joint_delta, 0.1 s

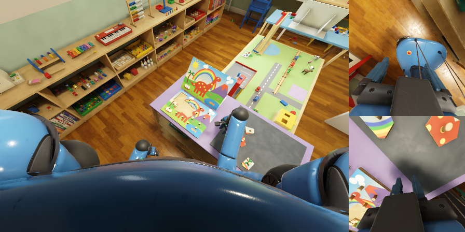R joints 13 -2 115 1 -112 52, 403 -291 839, 0 1 -100, -91 -42 -1, 28. L joints -11 -34 119 0 -84 11, 216 190 726, 0 0 -100, 0 -100 0, 94. Torso joints 674. Base. Camera 93 7 1580, 46 5 -89, 11 -99 0

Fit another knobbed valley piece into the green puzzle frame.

R606494505496503372500 L499500500500500501500 B500500500
